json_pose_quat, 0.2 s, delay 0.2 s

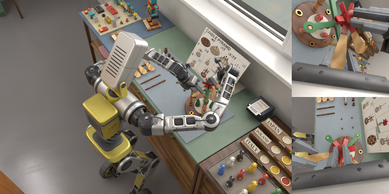R 535 -209 286, 2 58 -82, 100 -4 0, 14. L 444 -209 266, 40 -50 -77, 8 -81 58, 36. Base. Camera -423 -808 1508, 39 49 -78, 75 -66 -4
{"right": {"position": [0.535, -0.209, 0.286], "rotation": [0.210, -0.687, -0.661, -0.217], "gripper": 0.014}, "left": {"position": [0.444, -0.209, 0.266], "rotation": [0.288, 0.935, 0.099, 0.184], "gripper": 0.036}, "base": [0.000, 0.000, 0.000]}

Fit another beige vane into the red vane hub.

{"right": {"position": [0.536, -0.209, 0.283], "rotation": [0.209, -0.688, -0.661, -0.217]}, "left": {"position": [0.448, -0.235, 0.266], "rotation": [0.263, 0.912, 0.224, 0.220], "gripper": 0.026}}
